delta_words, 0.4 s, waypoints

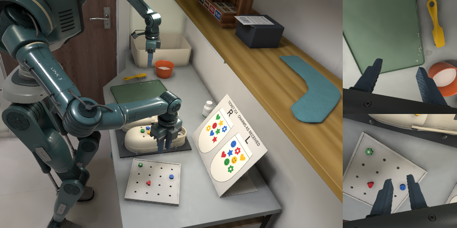R 51 754 768, 0 100 0, 75 0 67, 25. L -35 688 1319, 0 100 1, 3 -1 100, 60. Base. Camera 868, 6 61 79, 99 -10 0

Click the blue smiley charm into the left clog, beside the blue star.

R right 35 down 24 near 49 cw 31 L right 0
